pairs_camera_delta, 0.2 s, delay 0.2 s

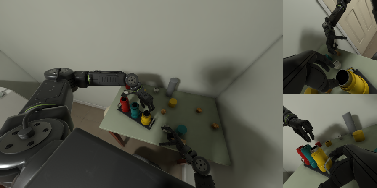R 118 238 534, -91 2 41, 26 -75 61, 76, tips 13 -5 105, 20 83 105, 5 84 105, -9 34 55, -18 33 50. L 30 86 573, 6 65 76, -81 -41 42, 30, tips 13 -23 105, 22 -65 107, 5 -66 106, -8 -34 54, -18 -33 49. Base. Head 23 52. Camera 676, 0 -62 -78

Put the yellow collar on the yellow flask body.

R: position x=-15 y=-85 z=+60 rotation rx=-0.1 ry=+2.1 rz=+1.5 thumb thumb_x=+1 thumb_y=+0 thumb_z=-1 index index_x=+0 index_y=+0 index_z=+0 middle middle_x=+0 middle_y=+0 middle_z=+0 ring ring_x=+0 ring_y=+0 ring_z=-1 little little_x=+0 little_y=+0 little_z=+0 | L: position x=-5 y=-46 z=+56 rotation rx=+0.2 ry=-12.4 rz=-14.3 grip=+43 thumb thumb_x=-1 thumb_y=+27 thumb_z=-1 index index_x=-2 index_y=-17 index_z=-2 middle middle_x=+0 middle_y=-16 middle_z=-1 ring ring_x=+0 ring_y=+0 ring_z=+1 little little_x=+0 little_y=+0 little_z=+0 | base forward=+0 left=+0 turn_left=+0.0
